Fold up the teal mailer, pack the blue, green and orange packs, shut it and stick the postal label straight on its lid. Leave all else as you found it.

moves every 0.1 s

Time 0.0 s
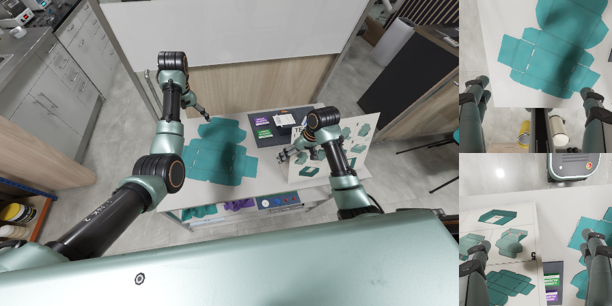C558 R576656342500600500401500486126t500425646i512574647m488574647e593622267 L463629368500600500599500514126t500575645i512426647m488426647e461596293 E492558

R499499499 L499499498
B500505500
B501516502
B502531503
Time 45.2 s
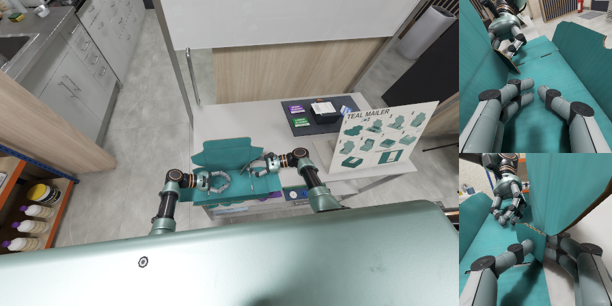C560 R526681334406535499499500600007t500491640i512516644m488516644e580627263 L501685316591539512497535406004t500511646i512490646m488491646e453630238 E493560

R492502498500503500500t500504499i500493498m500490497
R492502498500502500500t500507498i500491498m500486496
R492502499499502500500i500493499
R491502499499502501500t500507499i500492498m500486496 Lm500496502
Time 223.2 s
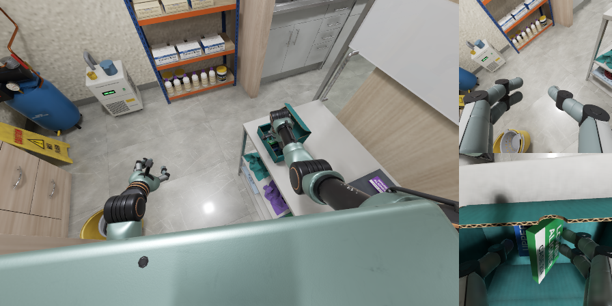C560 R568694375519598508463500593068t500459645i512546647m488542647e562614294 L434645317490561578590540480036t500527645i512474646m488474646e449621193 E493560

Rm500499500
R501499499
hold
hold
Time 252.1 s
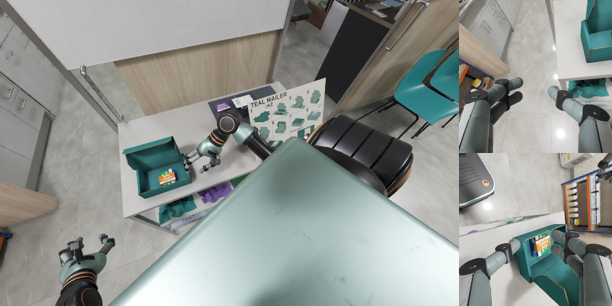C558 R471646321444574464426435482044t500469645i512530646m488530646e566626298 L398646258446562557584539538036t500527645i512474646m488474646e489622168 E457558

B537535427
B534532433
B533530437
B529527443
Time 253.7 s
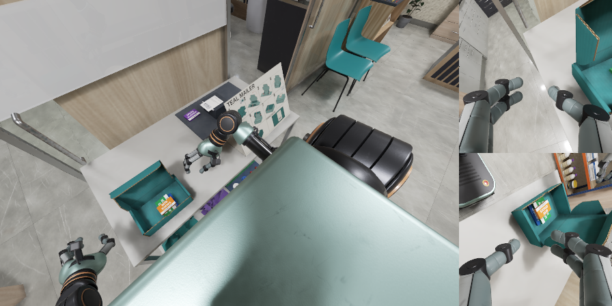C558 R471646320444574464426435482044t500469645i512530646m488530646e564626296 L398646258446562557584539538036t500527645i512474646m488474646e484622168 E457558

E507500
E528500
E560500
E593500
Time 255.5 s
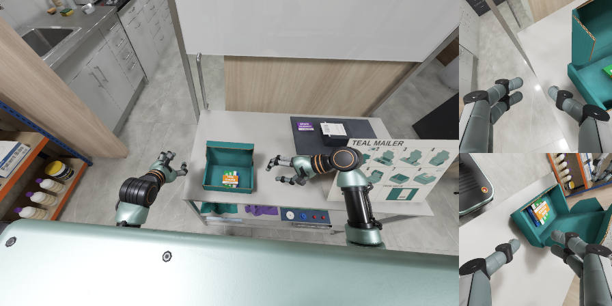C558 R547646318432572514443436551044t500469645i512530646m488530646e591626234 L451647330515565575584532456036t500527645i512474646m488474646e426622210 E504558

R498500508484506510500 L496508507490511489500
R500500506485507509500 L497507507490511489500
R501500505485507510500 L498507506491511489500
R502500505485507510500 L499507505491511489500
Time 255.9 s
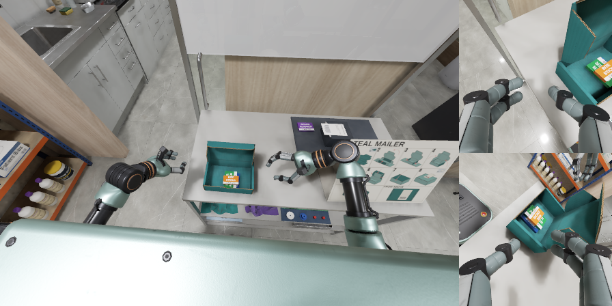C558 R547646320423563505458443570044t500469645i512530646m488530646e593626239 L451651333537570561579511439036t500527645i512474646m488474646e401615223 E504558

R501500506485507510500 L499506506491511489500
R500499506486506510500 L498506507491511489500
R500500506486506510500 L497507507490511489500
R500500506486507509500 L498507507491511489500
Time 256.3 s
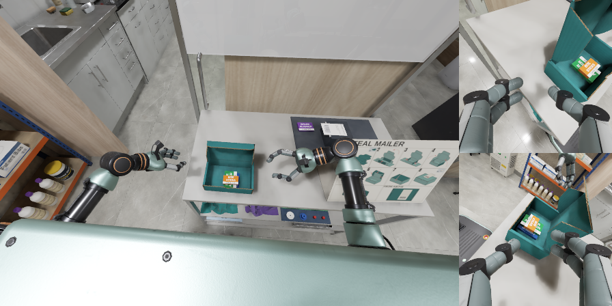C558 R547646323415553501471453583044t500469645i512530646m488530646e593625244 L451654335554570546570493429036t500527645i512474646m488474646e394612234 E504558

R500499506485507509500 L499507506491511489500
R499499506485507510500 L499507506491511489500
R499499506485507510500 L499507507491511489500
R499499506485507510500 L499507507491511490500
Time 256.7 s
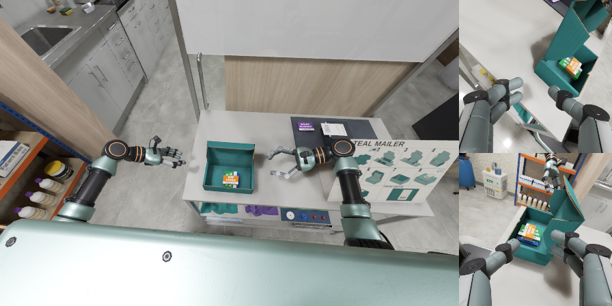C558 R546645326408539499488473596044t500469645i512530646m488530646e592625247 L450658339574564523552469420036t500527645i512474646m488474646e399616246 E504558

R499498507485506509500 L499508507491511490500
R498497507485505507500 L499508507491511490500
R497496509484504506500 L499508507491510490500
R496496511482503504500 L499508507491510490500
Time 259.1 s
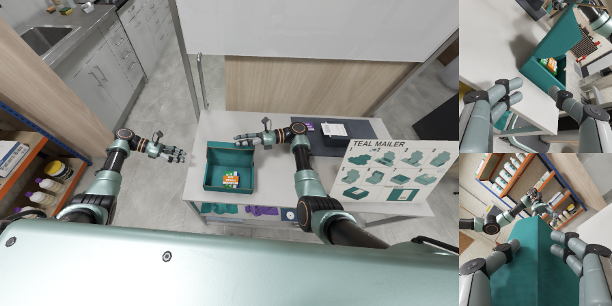C558 R512638347401512491502569573044t500469645i512530646m488530646e566620273 L450663343589544490520442421036t500527645i512474646m488474646e413617273 E504558

hold
L501498499
R501498498 L503498498
hold
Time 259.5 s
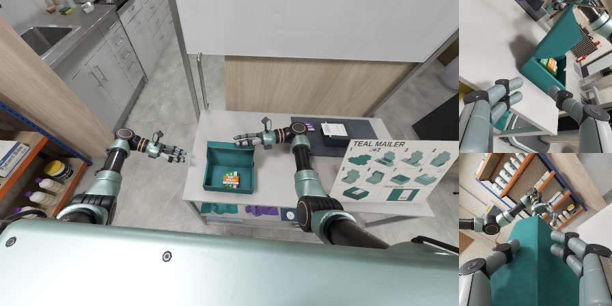C558 R512638347401512491502569573044t500469645i512530646m488530646e566620273 L450663343589544490519442421036t500527645i512474646m488474646e413617273 E504558

hold
hold
hold
R500500489508500500500
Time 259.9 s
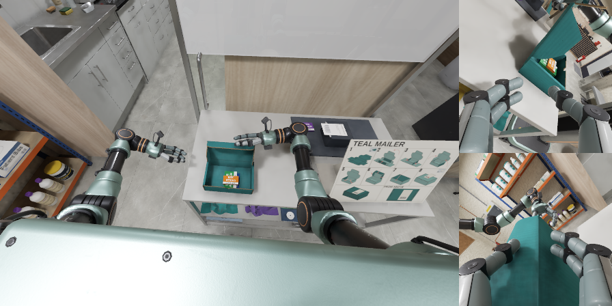C558 R512638347401512491502569573044t500469645i512530646m488530646e566620273 L450663342589544490520442421036t500527645i512474646m488474646e413617272 E504558

R499500479515500499500
R499502474518500498500
R499502475518500499500 L503498500499500500500
R499504478518500499500 L518501508494499501500
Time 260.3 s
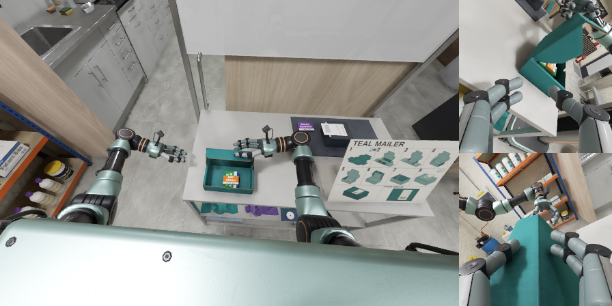C558 R512639337401516495503546589044t500469645i512530646m488530646e565626262 L451663343589544489520441422036t500527645i512474646m488474646e413617273 E504558

R499505480517500499500 L534503516488498501500
R499507480517499499500 L542504519485498502500
R499508481517499499500t500501500 L542504519485498503500
R499509480518500499500 L543503515487498502500
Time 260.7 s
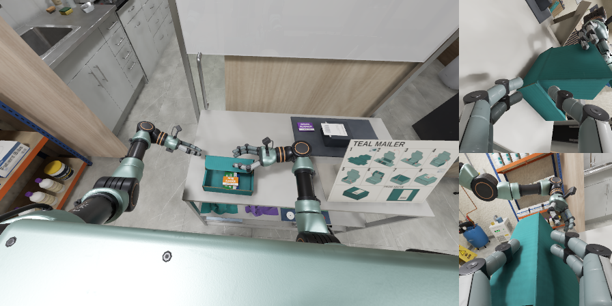C558 R511643329402519500504522598044t500469645i512530646m488530646e563629251 L469665351589543483523426437036t500527645i512474646m488474646e426615285 E504558

R499509480518500499500 L543503509489498502500
R499511481517500498500 L543503502
R499513482517500498500 L544503498
R499514482517499499500 L545503495500500500500
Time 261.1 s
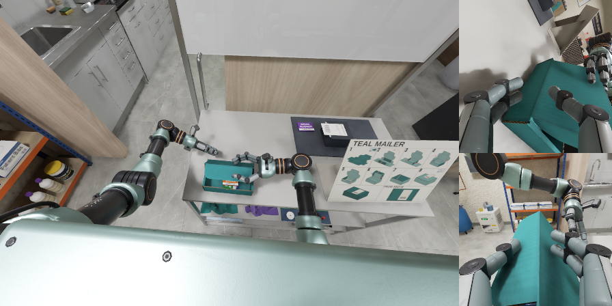C558 R510648321402521505504496600043t500470645i512530646m488530646e562631240 L488667353588542480525422443036t500527645i512474646m488474646e437615290 E504558

R499513484516499499500t500499500 L545503494
R500509490511500499500 L546503493
L541503494
L527501496
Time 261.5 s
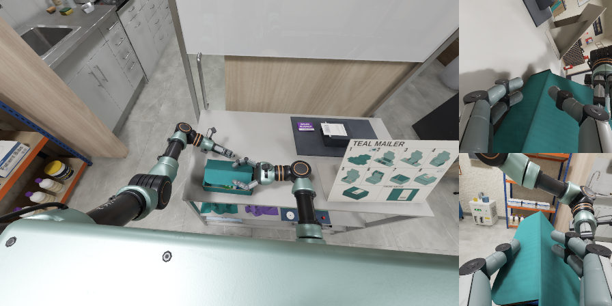C558 R510651318402521507504483598044t500469645i512530646m488531647e562631235 L506669351589542480524421443036t500527645i512474646m488474646e448616288 E504558

Rm500499500
hold
hold
Rm500499500
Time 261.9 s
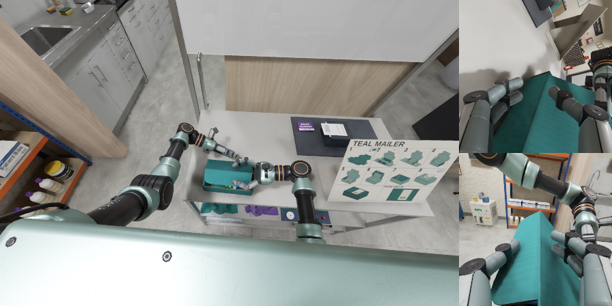C558 R510651318402521507504483599045t500469645i512530646m488531647e562631235 L507669351589542480525421443036t500527645i512474646m488474646e449616288 E504558

R500500499501500500500 L500499498
R499504495508500500500m500498500 L500499493
R498507492513501500500 L499499487
R498505493510501500500 L498499484
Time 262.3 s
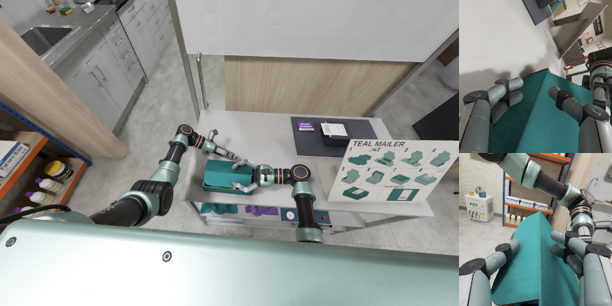C558 R510653317403520510505472596044t500469645i512530646m488530647e561631232 L506669347588542480525422443036t500527645i512474646m488474646e449619284 E504558

R498502497505500500500 L498499485
R499504501508500500500 L498500491500501500500
R500508504513500499500
R501509506512500499500 L500499499
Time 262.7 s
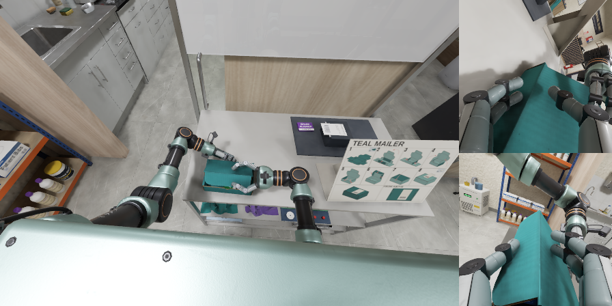C558 R510655318403519513504459591044t500468645i512530646m488529647e561631232 L506669345588542480524422443036t500527645i512474646m488474646e449621281 E504558

R501509508508500500500m500501500
R501507509503500500500m500501500
R501506509498500499500t500501500
R500503506 Lm500501500
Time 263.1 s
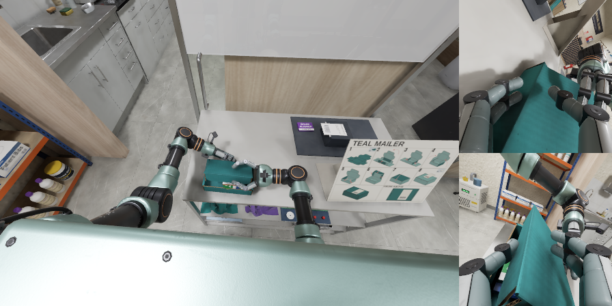C558 R510658321403519513504457590046t500467646i512530646m488530647e562631236 L506669345588542480524422443036t500527645i512474646m488473646e449621280 E504558

R500501503t500502500
Rt500503500 Lm500502500
hold
R500500499
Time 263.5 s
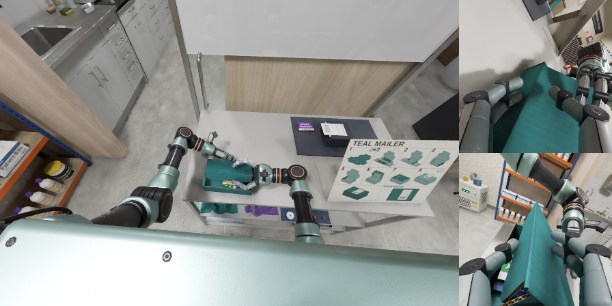C558 R510658322403519513504457590045t500468646i512530646m488530647e562631236 L506669345588542480524422443036t500527645i512474646m488473647e449621280 E504558

R499505497499501500500t500503500
R499509495498501499500 Lm500502500
R499512494500501499500t500503499
R498512493502501498500m500497499 Lm500502500
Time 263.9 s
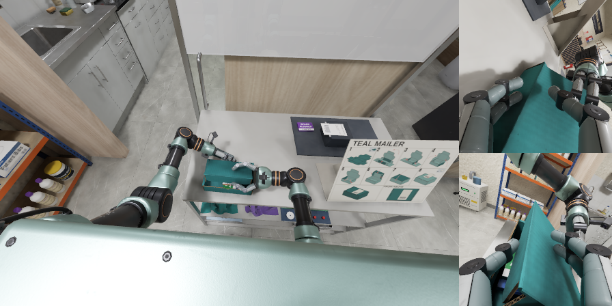C558 R510662320403520514504457590047t500468646i512530646m488534647e562631235 L506669345588542480524422443036t500527645i512474646m488473647e449621280 E504558

R498511492 Lm500503500
R499509491498501499500t500501499i500503500m500497499
R499506492490501500500t500500499
R499503492484501501500t500498499i500505500m500497499
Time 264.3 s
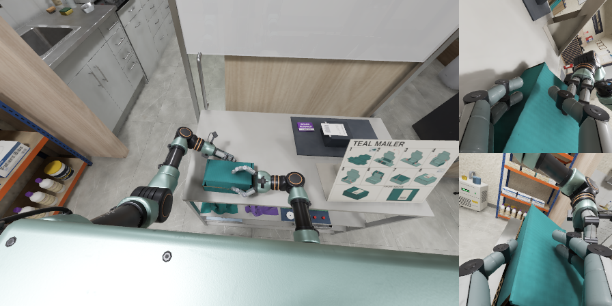C558 R510665317403521514505461592052t500466645i512532646m488537647e561631232 L506669344588542480524422443036t500527645i512474646m488474647e449621280 E504558

R499504492487500501500t500499500m500495500
R499509491492500501500 L500499499
R499513493500500500500t500499500m500494500 Lm500500499
R499515495506500499500t500499500 Lm500499500
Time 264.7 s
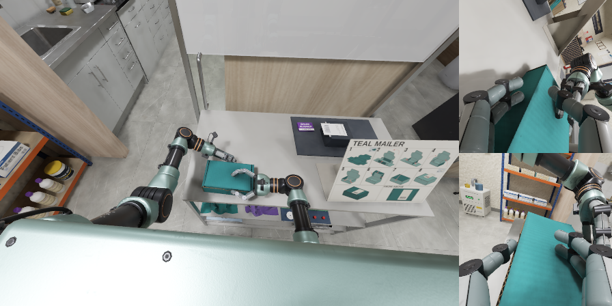C558 R509668315403521513506470595054t500465645i512535646m488536647e561631232 L506669344588542479524422443035t500527645i512474646m488476647e449621280 E504558

R500510497506500499500 Lm500498500
hold
R500501499m500494499
hold
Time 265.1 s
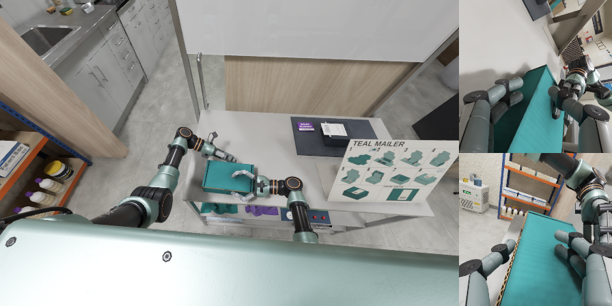C558 R509671314403521514506465593055t500463645i512535646m488536647e561631232 L506669344588542480524422443035t500527645i512474646m488474647e449621280 E504558

R501498498 L499496500
R508483498 L492482505
R516468500500501499500i500496500m500494500 L484467511501500500500t500497500i500504500m500504500
R522469505502506496500t500500501i500488500m500490500 L483463513507503500500t500489500i500511500m500512500
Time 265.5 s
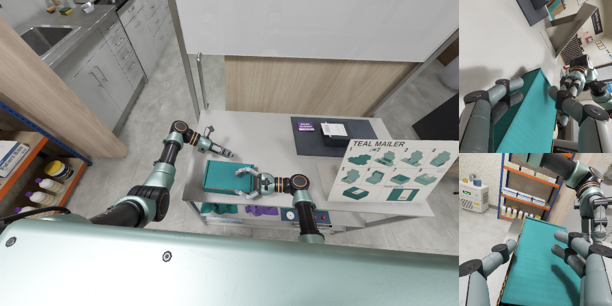C558 R514662315404523516507464593051t500464645i512533646m488530646e564631229 L501660348588543480524423441032t500525645i512476646m488476647e446621281 E504558

R525480509503511492500t500499500m500490500 L487466512514506500500i500511500m500512500
R527488513503514490500i500490500m500496500 L490469511517507500500t500489500i500511500m500512500
R528490515504515489500m500497500 L490469512517507500500t500498499i500502499m500503499
R529490516505515489500t500505500i500498500m500498500 L489469513517507500500t500490496i500508497m500508497
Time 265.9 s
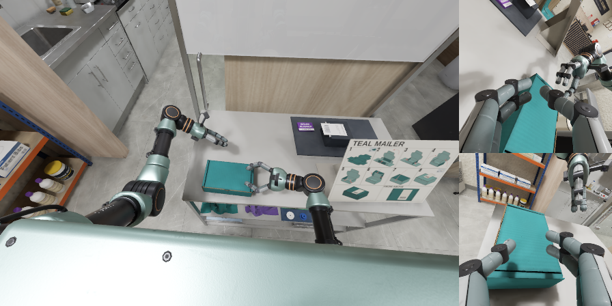C558 R524658321412535533518459589043t500463645i512522646m488523646e571630222 L497648353586547482519437424011t500515645i512486646m488487647e443619284 E504558

R528491515504514490500t500516497i500492497m500491497 L490470512517507500500t500498500i500501500m500501500
R527491515504514490500t500507500i500499500m500499500 L490469512517507500500t500492498i500506499m500507498
R527491515504515489500t500510501m500501501 L489469512517507500500t500488494i500510496m500511495
R528491515505515489500t500505499i500496500m500496500 L489468512517507500500t500502501i500499501m500499501
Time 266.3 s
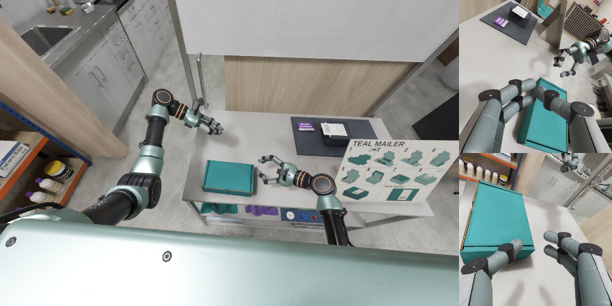C558 R538654329430546555530449580028t500475645i512520646m488520646e578628218 L492634359584552486509462408000t500504641i512494643m488495643e440616288 E504558

R528492515505515489500t500501501i500501501m500502501 L490470511517507500500t500498500i500502500m500502500
R528492515504515489500t500503499i500499500m500499500 L490469512517507500500t500506504i500496503m500495503
R528491516504515489500t500501501i500503501m500503501 L490471512516507500500t500500501i500501500m500501500
R527491516504515489500 L494482506510504500500t500505502i500497501m500497501
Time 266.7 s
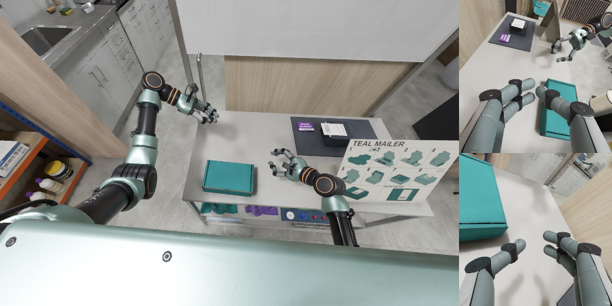C558 R550651336449551569536440571024t500477645i512519646m488519646e581627216 L488623364583555490500483402000t500509644i512492646m488492645e438612293 E504558

R527491516504515489500 L498494501t500503502i500498501m500497501
R527491516504515489500
R527492515505515489500i500501500m500501500
R527492516505515489500
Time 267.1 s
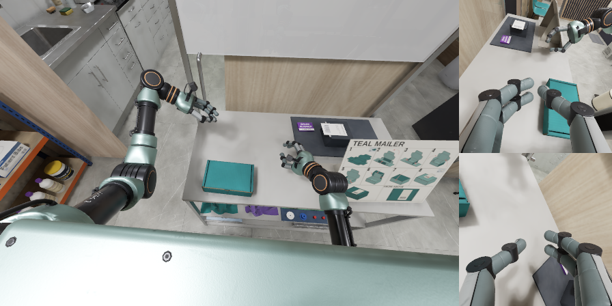C558 R564648344477552582540428557026t500478645i512521647m488521647e578628217 L488621365583556491499486401005t500512646i512490647m488490646e437611294 E504558

R527492516504515489500
R527493516504515489500
R527493516504515488500
R527492516504515488500
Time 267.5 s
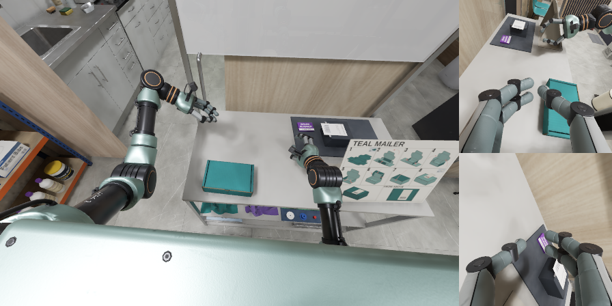C558 R576644352504548587538418543026t500478645i512521647m488521647e573630221 L488621365583556491499486401005t500512646i512490647m488490646e437611294 E504558

R528492517504516489500
R527493516504515489500
R528493517504515489500
R528493517504516489500
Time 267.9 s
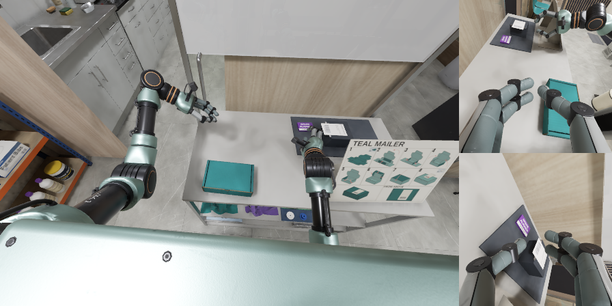C558 R589641360530540586533411530026t500478645i512521647m488521647e567631229 L488621365583556491499486401005t500512646i512490647m488490646e437611293 E504558

R528493517504516489500
R527493517504515489500
R527494517503515489500
R528493517503515488500
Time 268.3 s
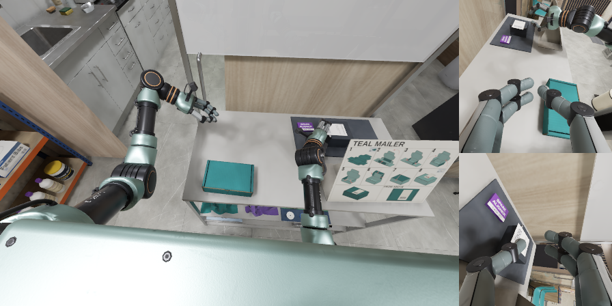C558 R600638366552530580524405520026t500478645i512521647m488521647e564631240 L488621365583556491499486401005t500512646i512490647m488490646e437611293 E504558

R527493517504515489500
R528493517504515489500
R527493516504514490500
R517494509503509493500
